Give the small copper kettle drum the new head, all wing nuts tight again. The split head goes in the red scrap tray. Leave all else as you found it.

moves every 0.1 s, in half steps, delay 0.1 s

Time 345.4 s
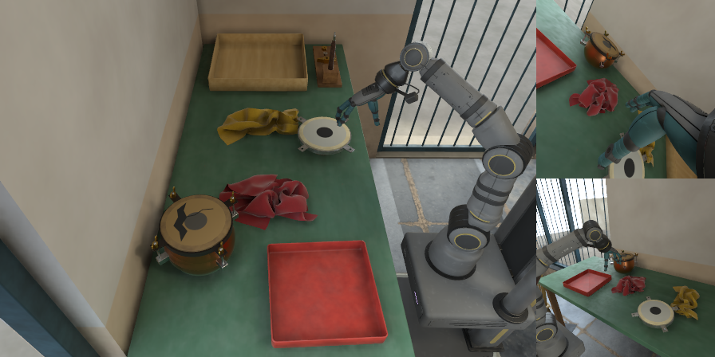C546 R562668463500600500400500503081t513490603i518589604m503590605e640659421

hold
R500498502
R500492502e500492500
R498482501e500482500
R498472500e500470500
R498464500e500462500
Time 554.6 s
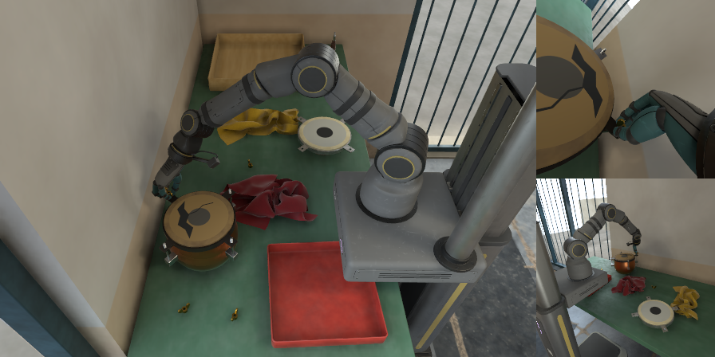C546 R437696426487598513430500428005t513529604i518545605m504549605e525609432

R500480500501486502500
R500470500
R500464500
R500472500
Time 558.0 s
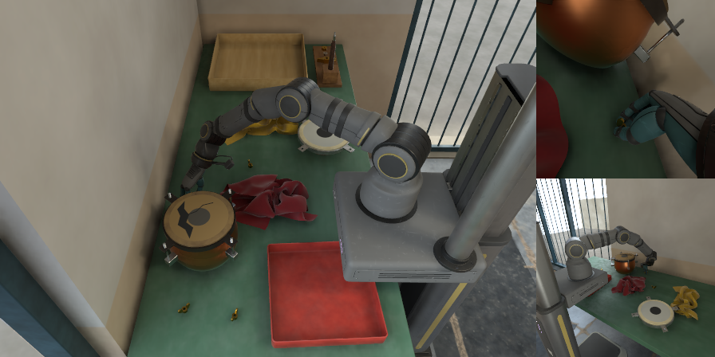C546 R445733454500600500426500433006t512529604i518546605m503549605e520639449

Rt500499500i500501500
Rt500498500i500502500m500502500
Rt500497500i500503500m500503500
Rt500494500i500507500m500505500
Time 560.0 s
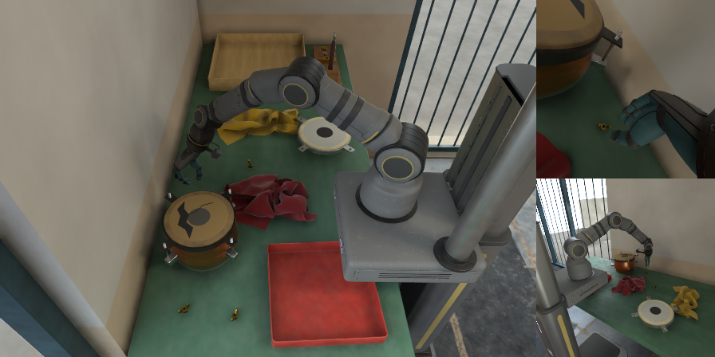C546 R446710457523597500403523494020t513523604i518555606m503555605e519617430

R518418510491630453500
R537444499479628448500
R561472484467626449500
R580492474454624452500e496510501
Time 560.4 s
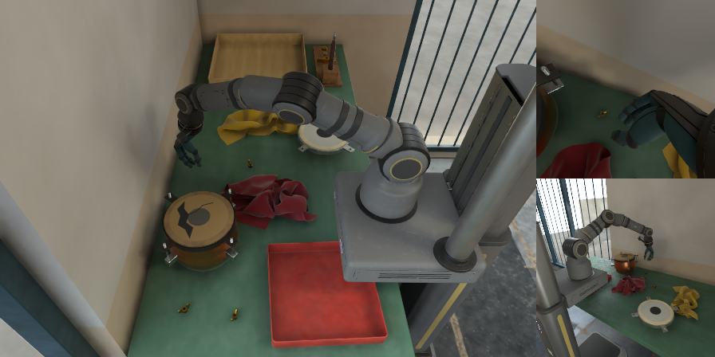C546 R452698456537586464436551557020t513523604i518555606m503555605e516619420

R594502469444622460500
R599506464437620471500
R601506462431620486500
R602506458431618498500
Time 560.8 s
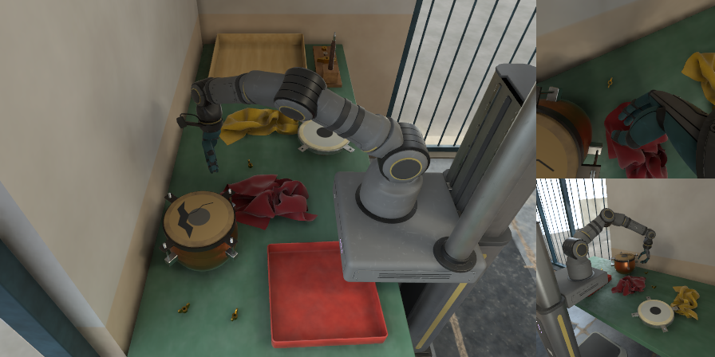C546 R467698448505559419494581559020t513523604i518555606m503555605e520614422

R594506459437610508500
R581506460445596514500e554440515
R558506464461576516500
R534504469474556512500
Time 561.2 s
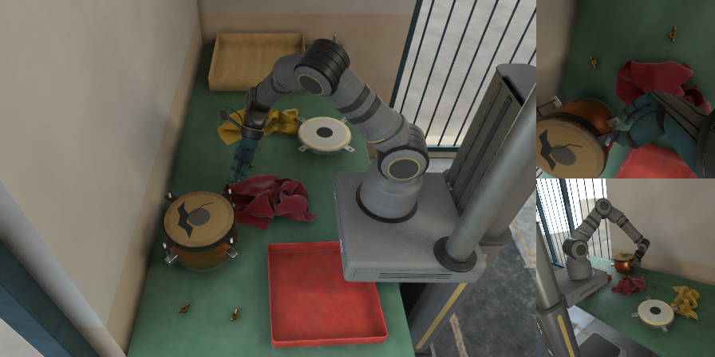C546 R480698441450528418514596524020t513523604i518555606m503555605e529602425

R515502479486532507500
hold
hold
hold
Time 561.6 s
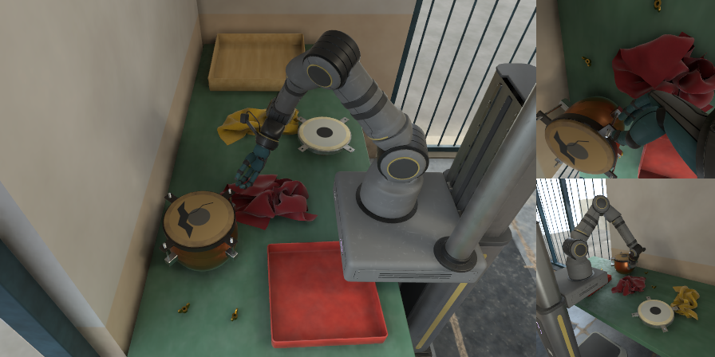C546 R482698439437521425514598516020t513523604i518555606m503555605e532600426

hold
R490504489498500501500t500497500i500503499m500503500
R481506477497502503500i500503499
R474508469497502505500i500502500
R474506469497502503500
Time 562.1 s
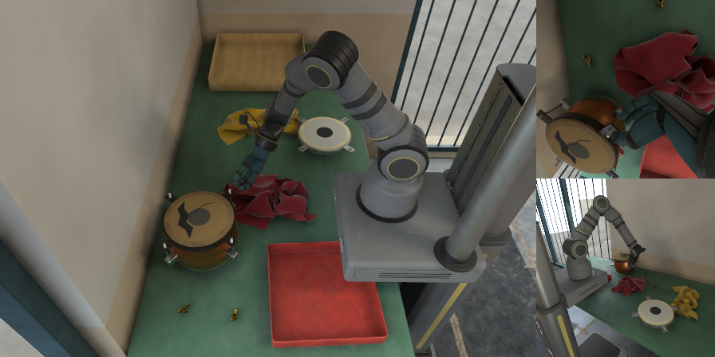C546 R480698437437520425513598515023t512521604i518557605m503557605e531601425

R476502472
R478500472
R479500475
R481500477
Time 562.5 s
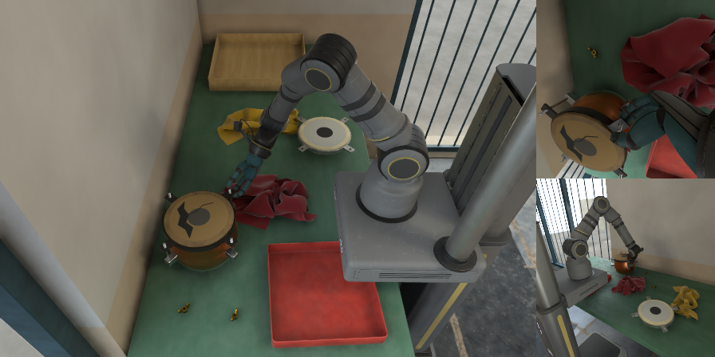C546 R476699432436518425512598514025t512520604i518558605m503558605e530601424

R485500484
Rm501500501
Ri500501500
hold
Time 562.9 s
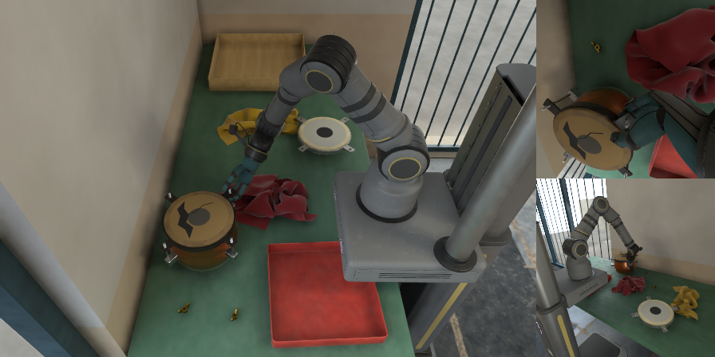C546 R474699429436518425512598514026t512520604i518558605m503559606e530601422

Rm501499500
Rt500502500i500497500m500496500
R500498502497500503500t500504500i500495500m500494499
R499496504494500507500m500494499
R499492504492502508500t500504500i500494500m500494499
R499490504490500508500t500503501i500499500m501494500
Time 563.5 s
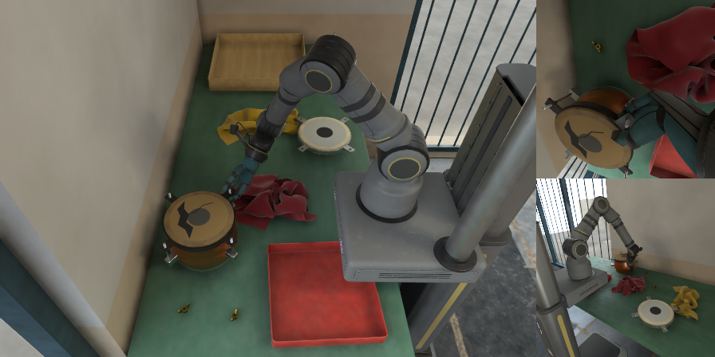C546 R474699429436515425510599512019t513524604i518555606m503555606e530601423

R500490502490500508500t500503501m501499500
R500492502490500508500t500504500
R500492502494500509500t500506500
R500494500493500511500t500506499m500499499
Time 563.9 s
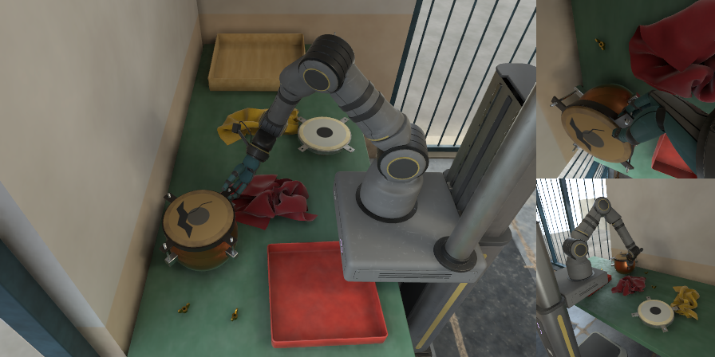C546 R474697429435507424504600505015t513528605i518556606m503556606e530602426

R500496500490500516500t500505500
R500498500485500521500t500505499
R500502500481498526500t500504500
R500502500479498530500t500502500i499497499
